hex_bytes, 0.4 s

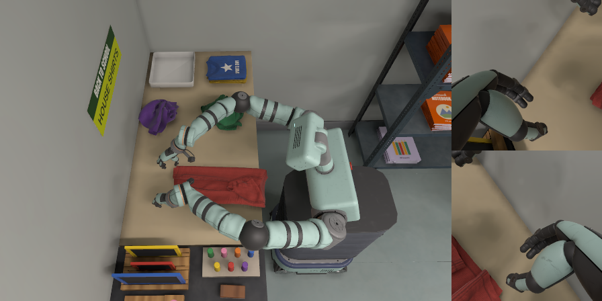R -255 1220 664, 0 100 0, -98 0 -20, 35, tips 13 15 104, 18 63 105, 3 63 105. L -254 1220 485, -1 100 0, 98 0 -19, 35, tips 13 -16 105, 18 -63 105, 4 -63 106. Base. Camera 2129, -1 86 52, 100 1 0

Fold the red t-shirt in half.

7F37F780180080080090A80080080080080080080080080080F8057FF8008008009178008008008008008008008008004225B77FB
